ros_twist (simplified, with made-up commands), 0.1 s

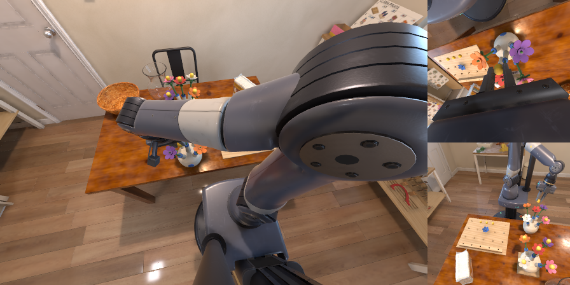R 282 237 290, 22 -20 -95, -2 98 -21, 20. Base. Head -8 60. Camera 6 145 745, 50 -7 -86, -13 -99 0

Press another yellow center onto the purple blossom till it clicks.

twist: {linear: {x: -0.056, y: 0.174, z: 0.015}, angular: {x: -0.06, y: -0.07, z: -0.01}}
gripper: {position: 0.000}
cmd_vel: {linear: {x: 0.000, y: 0.000}, angular: {z: 0.00}}
head: {pan: 0.00, tilt: 0.00}
